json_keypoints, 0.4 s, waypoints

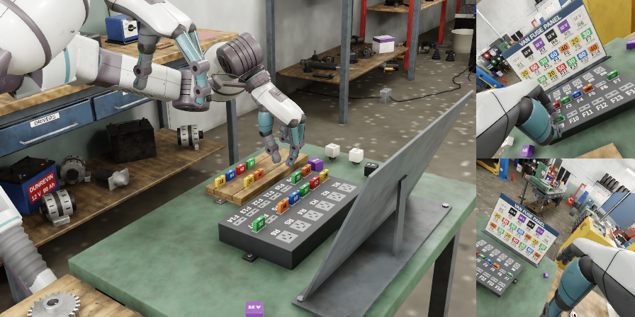R 653 69 364, 0 0 -100, 100 0 0, 119, tips 21 -14 152, 30 130 154, 6 130 155. L 655 406 103, 3 0 -100, -100 -4 -3, 5, tips 21 -41 152, 24 -76 155, 9 -56 81. Base. Camera 1252 -545 620, -55 72 -42, 81 59 -5
{"right": {"points": [653.5, 69.2, 484.4, 583.6, 69.2, 364.6, 722.6, 69.3, 364.2], "thumb": [21.3, -13.6, 151.9], "index": [29.9, 129.6, 153.6], "middle": [5.7, 130.3, 154.5]}, "left": {"points": [651.7, 406.5, 223.3, 642.7, 405.3, 103.0, 667.4, 406.4, 103.7], "thumb": [20.8, -41.0, 152.5], "index": [23.8, -76.0, 154.9], "middle": [9.0, -56.1, 81.2]}, "base": [0.0, 0.0, 0.000]}

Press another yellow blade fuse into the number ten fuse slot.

{"right": {"points": [652.8, 69.6, 485.1, 583.3, 69.7, 365.1, 722.3, 69.6, 365.1]}, "left": {"points": [576.3, 386.3, 201.7, 562.4, 387.0, 81.8, 589.8, 386.1, 81.7], "thumb": [20.9, -38.8, 152.9], "index": [23.7, -76.6, 155.0], "middle": [8.1, -55.6, 90.5]}}
